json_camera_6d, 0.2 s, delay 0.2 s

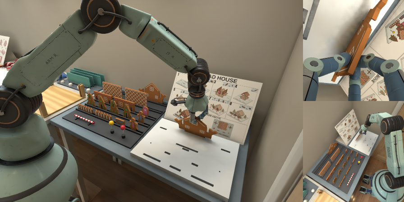R 195 80 766, 14 71 69, 49 -65 58, 3, tips 0 -13 146, 6 6 144, -6 6 143. Base. Camera 573, 1 -87 -49
{"arm": {"position": [0.195, 0.080, 0.766], "rotation": [-0.860, -0.256, 0.441, 0.490, -0.652, 0.578], "gripper": 0.003, "thumb": [0.000, -0.013, 0.146], "index": [0.006, 0.006, 0.144], "middle": [-0.006, 0.006, 0.143]}, "base": [0.000, 0.000, 0.000]}

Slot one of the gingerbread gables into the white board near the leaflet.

{"arm": {"position": [0.207, 0.073, 0.784], "rotation": [-0.860, -0.254, 0.442, 0.507, -0.504, 0.699], "gripper": 0.000, "thumb": [0.000, 0.002, 0.138], "index": [-0.007, -0.004, 0.135], "middle": [0.006, -0.004, 0.134]}, "base": [0.000, 0.000, 0.000]}
